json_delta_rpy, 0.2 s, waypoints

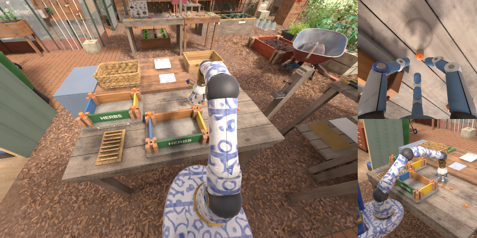R 641 -19 84, 13 8 -99, 38 -92 -3, 38, tips 0 -27 146, 23 14 147, -23 13 146. Base. Camera 17 145 642, 64 -4 -77, -7 -100 0

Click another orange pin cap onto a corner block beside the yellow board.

{"arm": {"position": {"x": 5.6, "y": -12.4, "z": -14.1}, "rotation": {"roll": -0.2, "pitch": 1.7, "yaw": -0.8}, "grip": 0.27, "thumb": {"thumb_x": 0.0, "thumb_y": 0.7, "thumb_z": 0.2}, "index": {"index_x": -0.5, "index_y": -0.2, "index_z": 0.2}, "middle": {"middle_x": -0.8, "middle_y": 0.3, "middle_z": 0.4}}, "base": {"forward": 0.0, "left": 0.2, "turn_left": 0.0}}
